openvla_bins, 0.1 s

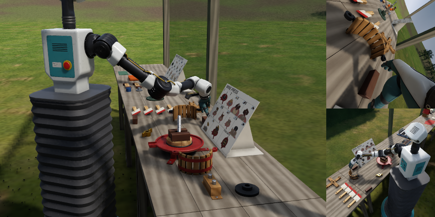R 258 31 2118, 31 90 31, -15 -28 95, 96, tips 15 -15 122, 21 109 123, 4 109 124, -12 110 121, -28 106 101. Base. Camera 684, -1 -96 -28

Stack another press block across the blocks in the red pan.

128 129 128 127 127 128 255 128 128 128 128 128 128 128 128 128 128 128 128 128 128 128 128 128 128
